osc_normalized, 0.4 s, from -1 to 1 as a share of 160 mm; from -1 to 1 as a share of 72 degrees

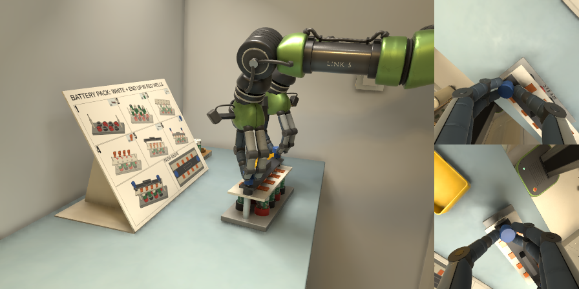R 648 -48 118, -18 9 -98, -84 50 20, 17, tips 0 -19 145, 12 16 147, -12 15 146. L 669 166 117, -13 15 -98, 59 -78 -20, 18, tips 0 19 145, 12 -15 146, -12 -16 146. Base. Camera 518 834 348, 30 -92 -25, -94 -32 4

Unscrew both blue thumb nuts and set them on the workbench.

[0.002, 0.006, 0.013, -0.003, -0.005, 0.318, 0.96, 0.000, 0.000, 0.000, 0.000, 0.000, 0.000, 0.000, 0.000, 0.000, 0.004, 0.004, 0.008, -0.001, -0.004, 0.317, 0.95, 0.000, 0.000, 0.000, 0.000, 0.000, 0.000, 0.000, 0.000, 0.000, 0.000, 0.001, 0.001]
